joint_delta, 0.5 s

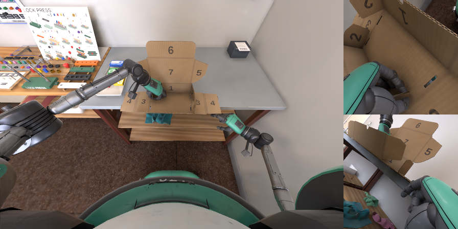R joints -9 17 15 86 110 -61 -103, 423 -249 742, 50 51 -70, 48 51 71, 49, tips 15 3 124, 15 91 125, 6 43 74, -10 40 66, -21 39 60. L joints 60 34 -66 86 68 -67 -57, 536 103 818, 29 27 -92, 5 95 30, 13, tips 17 -40 124, 22 -55 120, 3 -82 119, -14 -90 120, -27 -91 109. Torso joints 266. Base. Head 0 52. Camera 111 -1 1306, 54 0 -84, 0 -100 0

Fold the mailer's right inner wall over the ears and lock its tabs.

R479527500581477529581500i499500500m500500500r500500500l500500501 L503476480453487484496487t499483493i499513493m500492503r502499502l500499500 T499 B500500500 E499499
